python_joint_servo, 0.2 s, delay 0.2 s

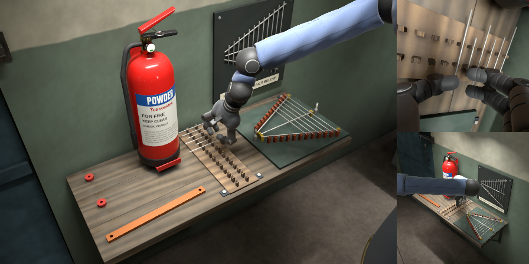R joints 69 81 -95 108 -49 -27 133, 655 -652 54, 36 -16 -92, 84 -38 39, 9, tips 0 -17 158, 15 15 160, -15 15 160. Torso joints 726. Base. Camera 289 333 925, 31 -71 -63, -92 -39 -2
arm.servo_j([1.212, 1.421, -1.664, 1.879, -0.855, -0.479, 2.314])
arm.gripper.move(0.009)
arm.move_thumb(0.000, -0.017, 0.158)
arm.move_index(0.015, 0.015, 0.160)
arm.move_middle(-0.015, 0.015, 0.160)
torso.move(0.726)
base.move(0.000, 0.000, 0.000)

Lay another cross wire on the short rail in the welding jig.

arm.servo_j([1.192, 1.327, -1.654, 1.885, -0.927, -0.639, 2.607])
arm.move_thumb(0.000, -0.016, 0.158)
arm.move_middle(-0.015, 0.016, 0.160)
